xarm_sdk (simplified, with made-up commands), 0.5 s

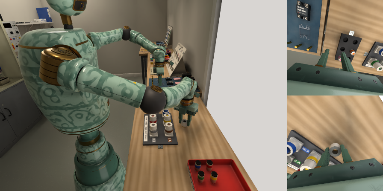R 535 -141 49, 0 1 -100, 66 -75 0, 34. L 504 229 132, 0 0 -100, -21 -98 0, 38. Base. Camera 234 -763 563, 13 88 -46, 98 -18 -6
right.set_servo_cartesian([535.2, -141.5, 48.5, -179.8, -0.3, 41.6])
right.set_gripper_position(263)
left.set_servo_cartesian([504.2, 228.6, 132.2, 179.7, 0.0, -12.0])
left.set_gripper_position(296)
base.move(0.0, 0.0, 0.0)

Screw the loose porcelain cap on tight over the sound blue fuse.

right.set_servo_cartesian([506.5, -87.9, 119.0, -179.7, -0.2, 41.6])
right.set_gripper_position(185)
left.set_servo_cartesian([504.1, 228.7, 132.2, 179.7, 0.0, -12.0])
base.move(0.0, 0.1, 0.0)
